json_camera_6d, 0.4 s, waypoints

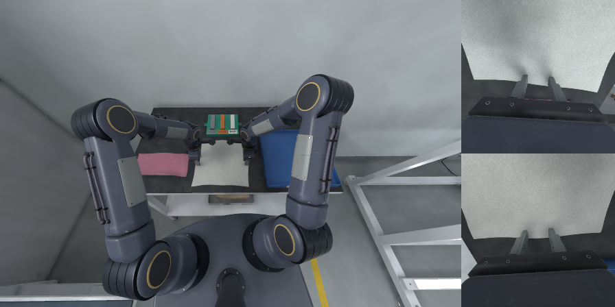R 83 31 819, 0 56 83, -1 -83 56, 42. L -170 34 818, 0 56 83, 2 83 -56, 42. Base. Camera 1474, 0 -56 -83
{"right": {"position": [0.083, 0.031, 0.819], "rotation": [-1.000, 0.008, -0.007, -0.010, -0.828, 0.560], "gripper": 0.042}, "left": {"position": [-0.170, 0.034, 0.818], "rotation": [1.000, -0.010, 0.012, 0.015, 0.829, -0.559], "gripper": 0.042}, "base": [0.000, 0.000, 0.000]}

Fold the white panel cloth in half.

{"right": {"position": [0.081, 0.032, 0.820], "rotation": [-1.000, 0.008, -0.007, -0.010, -0.828, 0.560], "gripper": 0.042}, "left": {"position": [-0.172, 0.033, 0.817], "rotation": [1.000, -0.010, 0.012, 0.015, 0.829, -0.559], "gripper": 0.042}, "base": [0.000, 0.000, 0.000]}
